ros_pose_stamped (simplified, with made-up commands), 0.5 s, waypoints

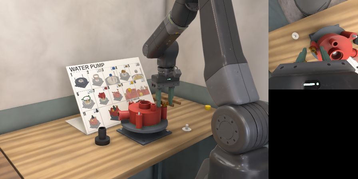R 387 -319 129, 0 0 -100, 58 81 0, 47. Base. Camera 36 651 484, 43 -86 -28, -89 -46 1
pose: {position: {x: 0.3866, y: -0.3191, z: 0.1295}, orientation: {x: -0.305, y: -0.952, z: -0.002, w: 0.000}}
gripper: {position: 0.0470}
base: {forward: 0.0000, left: 0.0000, turn_left: 0.000}

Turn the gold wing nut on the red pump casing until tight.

pose: {position: {x: 0.3863, y: -0.3187, z: 0.1295}, orientation: {x: 0.253, y: -0.967, z: -0.002, w: 0.000}}
